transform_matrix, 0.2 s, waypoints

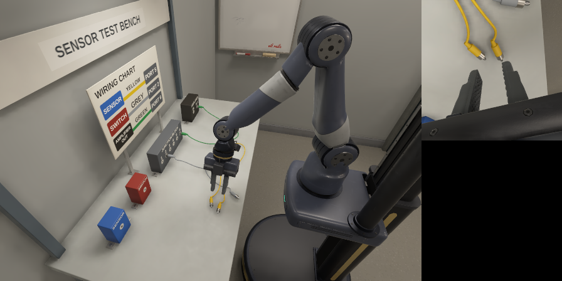R 414 172 962, 2 34 -94, -100 8 1, 30. Base. Camera 295 638 1583, 23 -73 -64, -96 -28 -2
matrix: -0.075 -0.997 0.020 0.414 -0.938 0.077 0.337 0.172 -0.338 0.006 -0.941 0.962; gripper: 0.030
base: 0.000 0.000 0.000

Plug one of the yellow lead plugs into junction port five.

matrix: -0.027 -1.000 0.004 0.406 -0.941 0.027 0.337 0.177 -0.337 0.005 -0.941 0.962
base: 0.000 0.000 -0.001
